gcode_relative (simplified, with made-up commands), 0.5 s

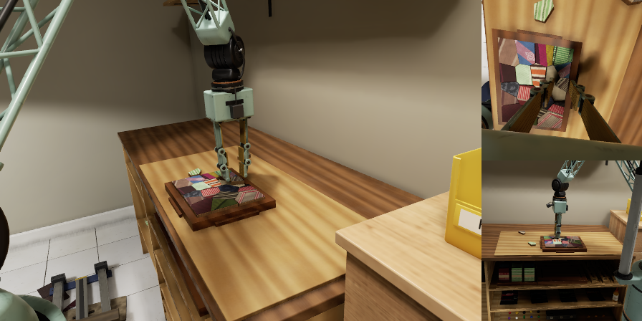R 581 463 868, 0 0 -100, 100 2 0, 43. Base. Camera 234 -412 1230, 37 87 -33, 91 -41 -7

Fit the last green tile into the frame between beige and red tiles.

G91 G1 X-23.7 Y54.1 Z10.6 A-0.1 B0.1 C-10.3 S53.1
